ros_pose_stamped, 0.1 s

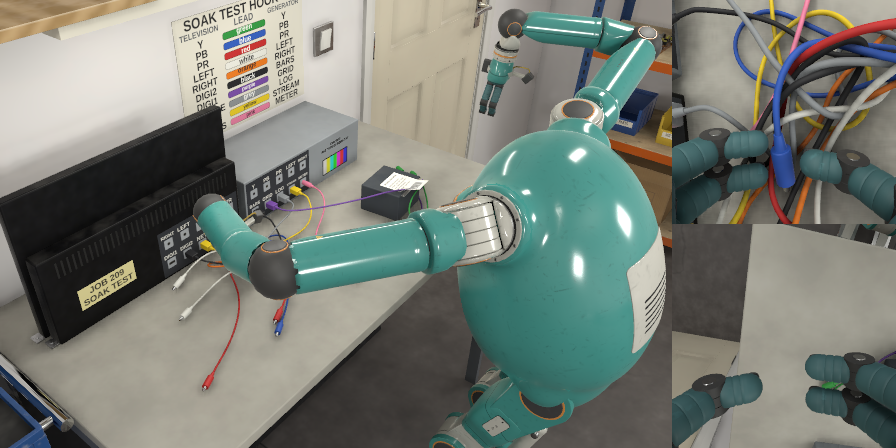R 342 -405 1051, 10 2 -99, -25 97 -1, 26, tips 0 -22 130, 12 21 131, -12 21 130. L 563 289 872, 18 -49 -85, -91 26 -34, 19, tips 0 19 129, 12 -18 131, -12 -17 131. Base. Camera -332 1072 1785, 51 -64 -57, -78 -63 1
right_pose: {position: {x: 0.3421, y: -0.4046, z: 1.0508}, orientation: {x: -0.125, y: 0.991, z: 0.004, w: 0.053}}
right_gripper: {position: 0.0261}
right_thumb: {thumb_x: 0.0000, thumb_y: -0.0222, thumb_z: 0.1295}
right_index: {index_x: 0.0115, index_y: 0.0211, index_z: 0.1306}
right_middle: {middle_x: -0.0115, middle_y: 0.0210, middle_z: 0.1304}
left_pose: {position: {x: 0.5627, y: 0.2889, z: 0.8715}, orientation: {x: 0.550, y: -0.790, z: 0.261, w: 0.069}}
left_gripper: {position: 0.0193}
left_thumb: {thumb_x: 0.0000, thumb_y: 0.0188, thumb_z: 0.1293}
left_index: {index_x: 0.0115, index_y: -0.0178, index_z: 0.1307}
left_middle: {middle_x: -0.0115, middle_y: -0.0174, middle_z: 0.1307}
base: {forward: 0.0000, left: 0.0000, turn_left: 0.000}

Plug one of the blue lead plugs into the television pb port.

right_pose: {position: {x: 0.3421, y: -0.4049, z: 1.0507}, orientation: {x: -0.125, y: 0.991, z: 0.004, w: 0.053}}
right_gripper: {position: 0.0264}
right_thumb: {thumb_x: 0.0000, thumb_y: -0.0219, thumb_z: 0.1296}
right_index: {index_x: 0.0115, index_y: 0.0208, index_z: 0.1305}
right_middle: {middle_x: -0.0115, middle_y: 0.0210, middle_z: 0.1303}
left_pose: {position: {x: 0.5625, y: 0.2873, z: 0.8696}, orientation: {x: 0.546, y: -0.791, z: 0.265, w: 0.074}}
left_gripper: {position: 0.0192}
left_thumb: {thumb_x: 0.0000, thumb_y: 0.0188, thumb_z: 0.1294}
left_index: {index_x: 0.0115, index_y: -0.0174, index_z: 0.1310}
left_middle: {middle_x: -0.0115, middle_y: -0.0177, middle_z: 0.1308}
